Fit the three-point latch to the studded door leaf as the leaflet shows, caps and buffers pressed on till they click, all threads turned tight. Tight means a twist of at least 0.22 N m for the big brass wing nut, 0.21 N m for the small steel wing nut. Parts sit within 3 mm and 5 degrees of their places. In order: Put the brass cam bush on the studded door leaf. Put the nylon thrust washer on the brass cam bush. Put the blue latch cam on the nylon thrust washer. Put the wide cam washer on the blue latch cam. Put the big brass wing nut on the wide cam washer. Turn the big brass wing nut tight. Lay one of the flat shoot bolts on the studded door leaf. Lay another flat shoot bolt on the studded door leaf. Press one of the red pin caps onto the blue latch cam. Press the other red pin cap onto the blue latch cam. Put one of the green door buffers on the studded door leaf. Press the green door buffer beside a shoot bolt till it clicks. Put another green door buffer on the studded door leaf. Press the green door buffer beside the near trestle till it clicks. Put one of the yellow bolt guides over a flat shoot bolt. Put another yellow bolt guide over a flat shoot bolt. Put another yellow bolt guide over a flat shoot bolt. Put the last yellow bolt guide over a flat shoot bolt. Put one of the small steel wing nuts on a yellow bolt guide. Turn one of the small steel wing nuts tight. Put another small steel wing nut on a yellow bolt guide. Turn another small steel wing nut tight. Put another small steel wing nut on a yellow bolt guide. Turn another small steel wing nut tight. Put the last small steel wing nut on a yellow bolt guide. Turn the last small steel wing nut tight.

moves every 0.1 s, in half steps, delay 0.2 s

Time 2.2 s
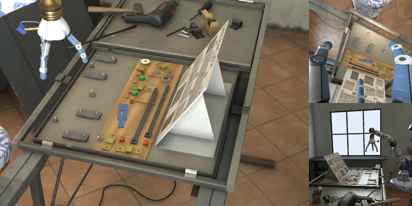C538 R425709578500600499537501593142t500418647i571541647m429541647e356688580

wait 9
R498502498
R488516493t500506500i495497500m505497500
R475532485t500512500i490494500m510494500
R459556474t500511500i490494500m510494500
R446574464t500509499i491495499m509495499
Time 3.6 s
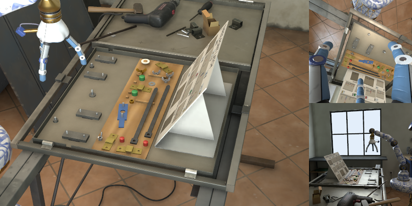C538 R424711578500600499537501593140t500422647i567539647m433539647e354688580

R438582461t500506500i491495500m509495500
R440580463t500505500i490495500m510495500
R451566468t500506500i490494500m510494500
R465546478t500507500i490494500m510494500
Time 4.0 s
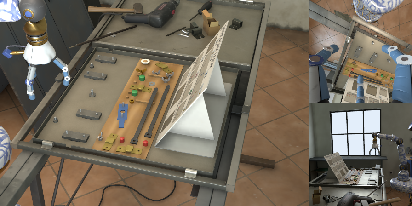C538 R413727570500600500537500593112t500434647i555532647m445532647e338683585

R481524489t500508500i490494500m510494500
Rt500508500i490494498m510494498
Rt500508500i490494494m510494494
Rt500508500i490494490m510494490
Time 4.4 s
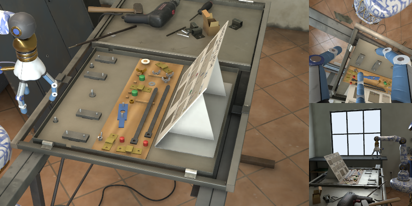C538 R406735567500600500537500593088t500443647i543525647m457525647e330682589

Rt500508500i489494488m511494488
Rt500511495i490494492m510494492
Rt500512491i490494496m510494496
Rt500511489i491495499m509495499
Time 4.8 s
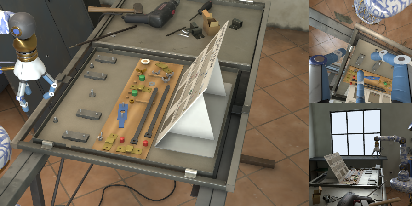C538 R406735567500600499537501593059t500453647i528516635m472516635e330682589

Rt500512490i495497499m505497499
Rt500510494i497498499m503498499 B501504501
Rt500508498 B503514503
Rt500505500 B505525506
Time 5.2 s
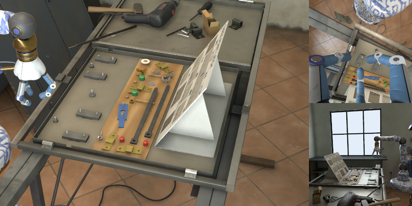C538 R406735567500600499537501593034t500469634i520511633m480511633e330682589

Rt500504500i499500500m501500500 B507536509
Rt500504499 B509545512
Rt500505498i496498498m504498498 B511552514
Rt500501500i499500500m501500500 B512556515
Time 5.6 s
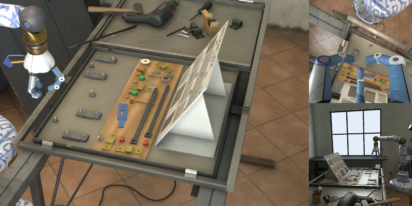C538 R413735578500600500535500594028t500477633i519511632m481511632e335682598

Rt500500501i501500501m499500501 B512559515
B512559515
B511556514
B510549512
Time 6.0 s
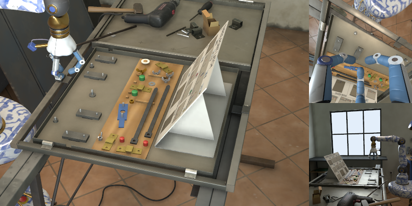C538 R427735603500600499531501595025t500479633i518510632m482510632e348682618

B508542510
B507532508
B505521506
B502509503
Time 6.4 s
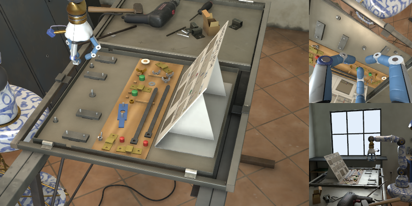C538 R438735625500600499527501596026t500479633i518510633m482510633e360682640

hold
hold
hold
hold
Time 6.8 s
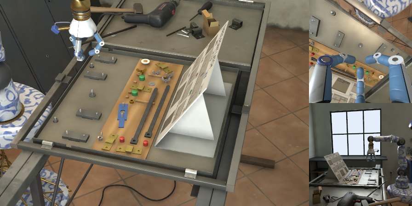C538 R439735628500600499527501596026t500479633i518510633m482510633e361682642

hold
R510510498500512500500
R522524493500526500500
R536546488500542500500
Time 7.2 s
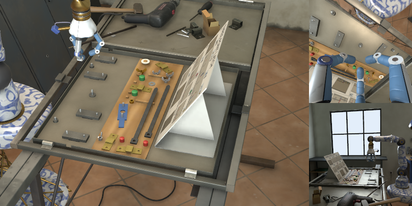C538 R440736627500600499530501595026t500479633i518510633m482510633e361682642

R547562486500556500500
R559570483500570500500
R567572481500580498500
R569572479500584498500
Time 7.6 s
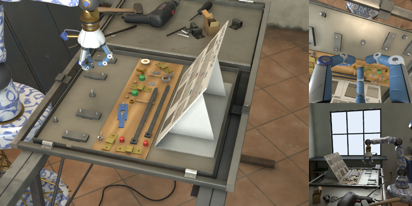C538 R448746625499600499558501582026t500479633i518510633m482510633e367682639

R569572479500584498500
R571564479500584498500
R569552479500584498500
R563542481500576498500
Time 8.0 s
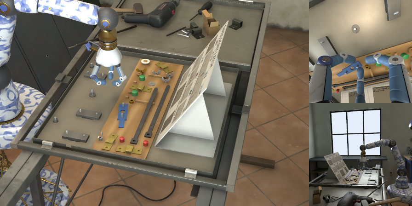C538 R462761621499600500594501535026t500479633i518510633m482510633e381686632

R555534483500566498500
R542526488500550498500
R530518493500536498500
R516510497498518498500
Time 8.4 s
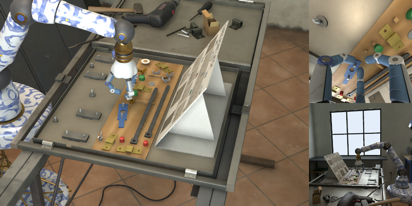C538 R475769617499600500598501481026t500479633i518510633m482510633e397694628

R506502498498506498500
hold
hold
hold
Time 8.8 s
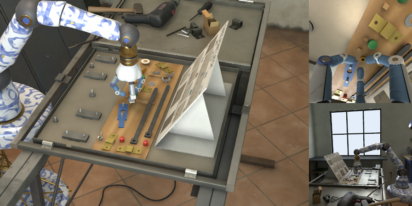C538 R477771616500600500596500472026t500479633i518510633m482510633e399695628

R498506500
R498514500
R500520500
R500520500
R500518500
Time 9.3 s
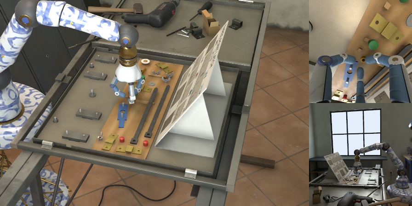C538 R477772616500600500596500473026t500479633i518510633m482510633e399695628

R500514500
R500508500
hold
hold
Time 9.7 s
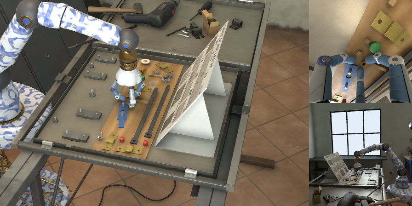C538 R477776616500600500596500473026t500479633i518510633m482510633e399695627

hold
Rt500505500i495498500m505498500
hold
Rt500505500i495498500m505498500
Rt500501499i498499498m502499498
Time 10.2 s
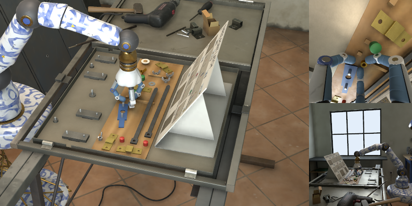C538 R477776616500600500596500473024t500480633i518510633m482510633e399695627

Rt500502498i496497496m504497496
Rt500502498i495497496m505497496
Rt500503498i494497497m506497497
Rt500502499m505498498
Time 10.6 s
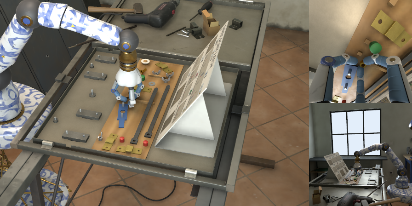C538 R477776616500600500596500473015t500485631i514507631m486507632e399695627

hold
hold
R500494500
R500486500
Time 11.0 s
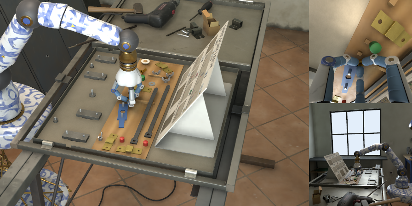C538 R477776616500600500596500473011t500486631i512506631m487506631e399695627

R500476500m504499498
R498468502
R484460507
R468460511
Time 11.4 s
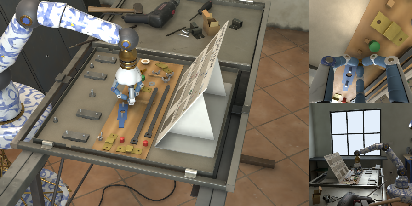C538 R477774616500600500596500473011t500486631i512506631m488506631e399695628

R445472519
R427488525t500501500
R409496532
R400498537i497499499m503499499
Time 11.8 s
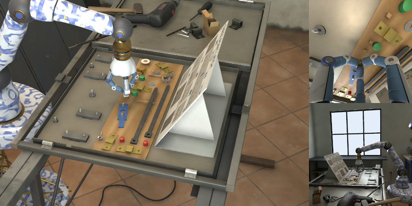C538 R469766619500600500596499473011t500486631i512506631m488506631e388689631

R401502534i498499499m502499499
R413508530
R437514525t500501500i498499499
R457514518i499500500m501499500
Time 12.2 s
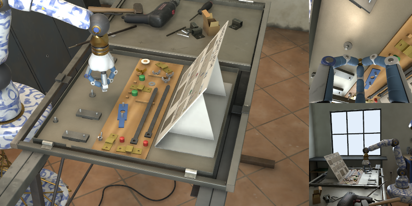C538 R451766625501600499596499473010t500486631i512506631m489506631e373684637

R476510509t500500501m500500501
Ri500500501
Ri499500500m501500500
Ri501501500m500501500
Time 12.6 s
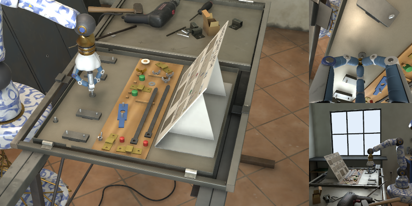C538 R441769629500600499596499473010t500486632i511506631m488506632e365682640

Rt500499501i502502501m498501501
Rt500499500m498501501
Rt500499500i501501501
hold
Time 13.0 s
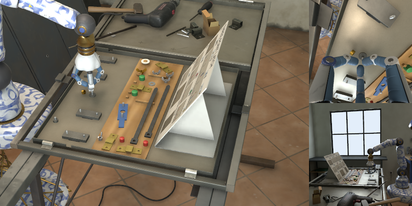C538 R441769629500600500596500473011t500486632i512507632m488507632e365682640

hold
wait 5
R496500506500506500500t500494500i505503500m495503500
R494500510500512500500
R491502516500518500500
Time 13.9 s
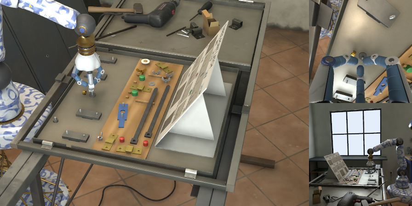C538 R441769629500600500596500472014t500485633i513508633m487507633e365682640

R491504518500520502500
R493508516500518502500m499501500
R495510512500512500500
R496514506500506500500
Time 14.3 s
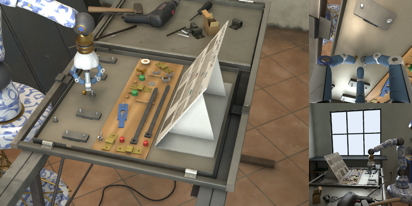C538 R439770633499600499592500460025t500479633i518510633m482510633e364682641

R498516502
R500518500
R500518500
R500516500
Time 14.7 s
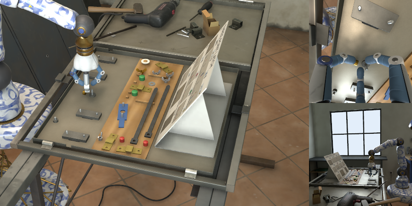C538 R439773634499600499590501457026t500479633i518510633m482510633e364682641

R500514500
R500510500
R498506500
R496502500
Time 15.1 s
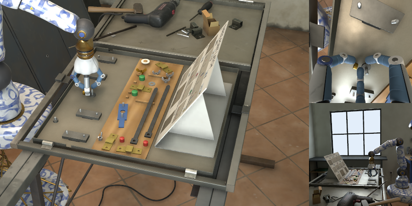C538 R439777634499600499590501457026t500479633i518510633m482510633e365682641

R494500500
R494500502
R496500502
R496498502
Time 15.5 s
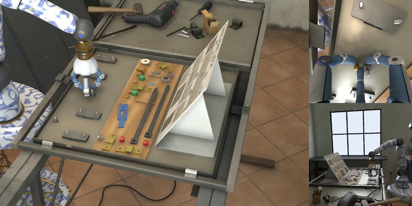C538 R438777634499600499590501457026t500479633i518510633m482511633e365682641

R494496502
R494494502
R494494502
R494494502
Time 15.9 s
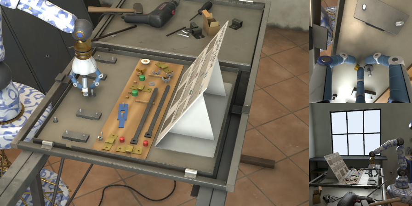C538 R437777634499600499590500457026t500479633i518510633m482511633e364682641

R494496502
R494496502
R494494502
R492490502
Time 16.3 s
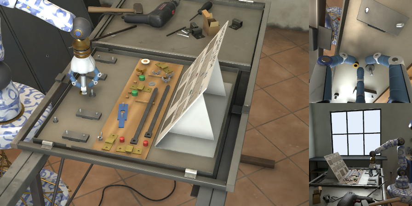C538 R436776635499600499590500457026t500479633i518510633m482511633e362682642

R492490502
R492494494
R493496484
R493498480
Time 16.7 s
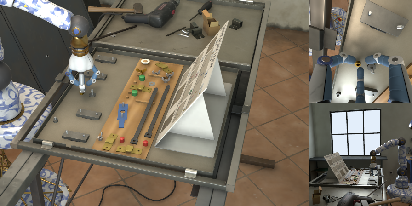C538 R434774635499600499590500457026t500479633i518510633m482511633e360682642

R495498482
R495498488
R498498492
hold
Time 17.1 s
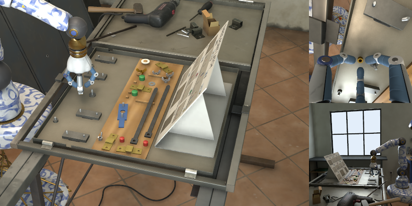C538 R433774632499600500590501457026t500479633i518510633m482511633e359682643

hold
hold
R500506498
R500512498
R500518498
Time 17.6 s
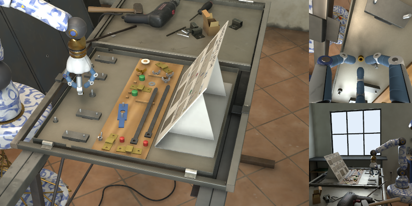C538 R433773631499600500590501457026t500479633i518510633m482511633e359682643

R500520500500502498500
R500518500
R498514500
R498510500
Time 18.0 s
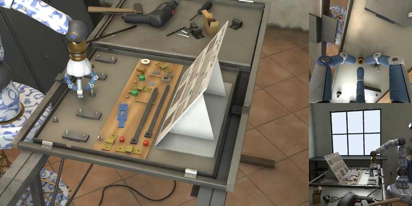C538 R433777631500600500590500456025t500480632i518510633m482511633e360682642

Rt500497502
Rt500496502
hold
Rt500500502i497498500m503498500
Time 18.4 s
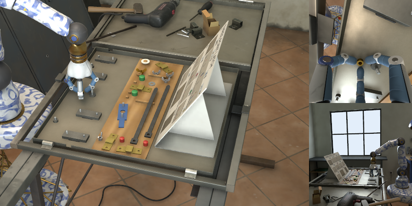C538 R433778631499600500590501456024t500482631i518510633m482511633e361682642

Rt500503502i495497500m505497500
R496502502t500504501
Rt500504501i495497500m505497500
Rt500504500i495497500m505497500
Rt500499500i499500500m502499500
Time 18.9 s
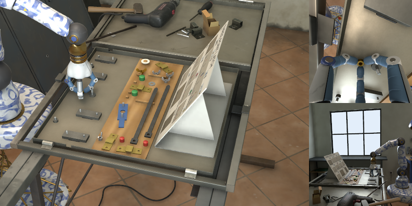C538 R433778631499600500590501456016t500485633i514508633m486508633e361682642

Rt500501498i497498497m503499497
Rt500503497i495497496m505497496
Rm504498496
hold
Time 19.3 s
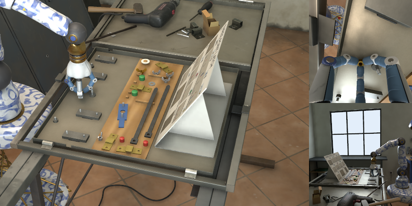C538 R433778631500600500590500456012t500486633i513507633m488507633e360682642

R500502498
Rt500502499m503498498
R500502500
hold
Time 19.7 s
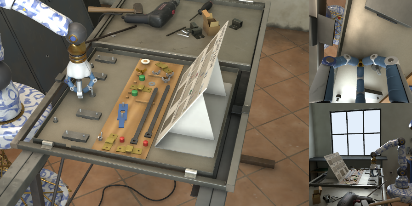C538 R433779631500600500590500456011t500487632i512507633m488507632e360682642

R500502500
hold
hold
hold
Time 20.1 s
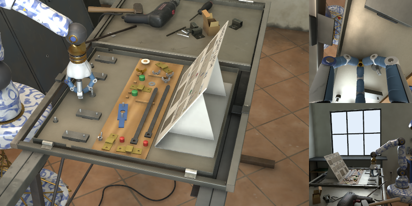C538 R433779631500600500590500456011t500487632i512507632m488507632e361682642

R500494500
R500486500
R500476500
R500470500
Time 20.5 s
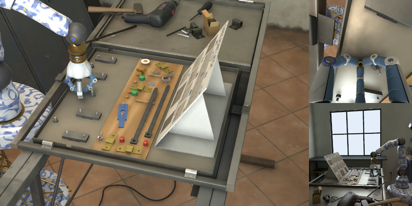C538 R433778631500600500590500456011t500486632i512507632m488506632e361682642

R500464500500498500500
R504462500
R520476495
R538492490502500502500
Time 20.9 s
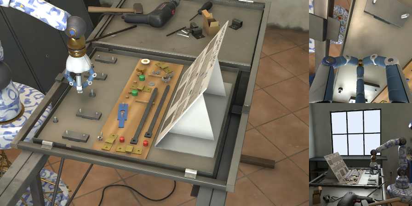C538 R433770631500600500590500457011t500486632i512507632m488506632e358682643

R547500488
R546500490500500500500
R530504495
R512506497
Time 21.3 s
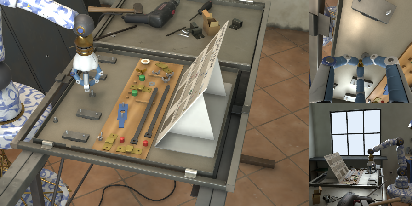C538 R440769629499600501590501457011t500486632i512507632m488506632e364682641

hold
R498502500
hold
R500500500
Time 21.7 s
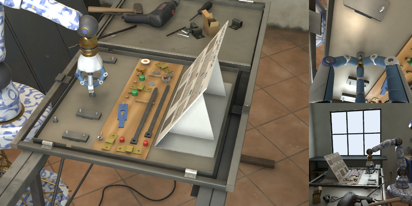C538 R443770629499600500590501457011t500486632i512507632m488506632e367682639

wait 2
R500502500
R500506498t500503498i496497497m503498499
R502510498
R502508500
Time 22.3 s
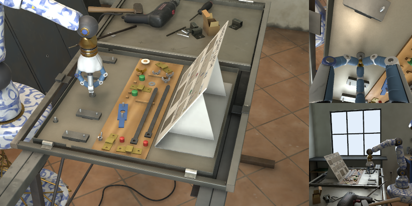C538 R443771629499600500590501457011t500486632i512507632m488506632e367682639

R500506500
R498506500
R500508500
R500510500
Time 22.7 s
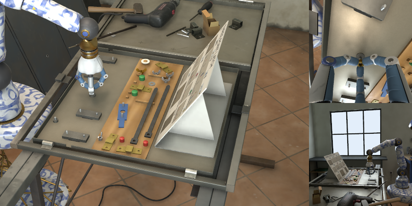C538 R443772629499600500590501457011t500487632i512507632m487506633e368683639

R500510500
R500510500
R500510500
R500512500
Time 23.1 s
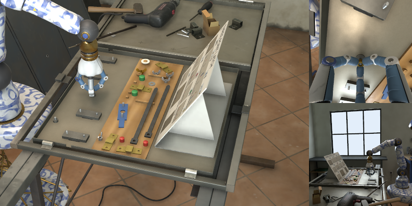C538 R443774629499600500590501457011t500487632i512507632m487506633e369683639

R500512500
R500510500
R498508500
hold
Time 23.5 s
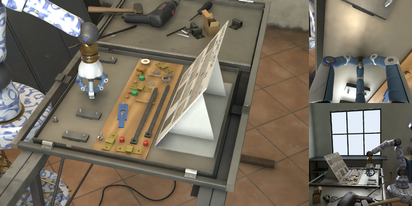C538 R443777629499600500590501457011t500487632i512507632m487506633e370683638

hold
R500500500
hold
Rt500501500i498498499m502499499
Rt500501500i499500500m501500500
Rt500499500i501500500m499500500
Rt500498500i501501500m498501500
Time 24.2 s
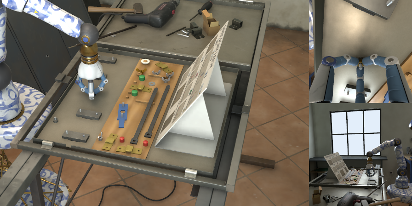C538 R443777629499600500590500457013t500486632i513507633m487507633e370683638

Rt500497500i502501500m498501500
Rt500497500i503501500m497502500
Rt500495500i506503500m495503500
Ri506504500m495504500
Ri504503500m497503500
Ri501501500m499501500
